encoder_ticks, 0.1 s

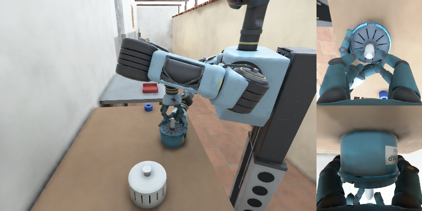R joints 65 53 -114 124 -19 2 -22, 303 26 58, 7 91 -40, -100 7 0, 111, tips 19 -64 131, 19 63 132, -19 65 130, -19 -67 129. L joints 108 21 -111 122 -81 68 126, 314 20 126, -3 -1 -100, 87 49 -3, 27, tips 19 22 131, 19 -22 131, -19 -21 131, -19 21 131. Torso joints 742. Base. Camera 134 656 525, 33 -83 -45, -93 -37 -1
2785,2649,756,3456,1832,2073,1793,111,19,-64,131,19,63,132,-19,65,130,-19,-67,129,3274,2285,785,3441,1121,2827,3479,27,19,22,131,19,-22,131,-19,-21,131,-19,21,131,742,0,0,2048

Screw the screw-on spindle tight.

2790,2648,751,3457,1832,2069,1794,96,19,-33,136,19,18,135,-19,38,136,-19,-43,134,3278,2288,783,3443,1120,2824,3527,27,19,22,131,19,-21,131,-19,-21,131,-19,21,131,742,0,0,2048
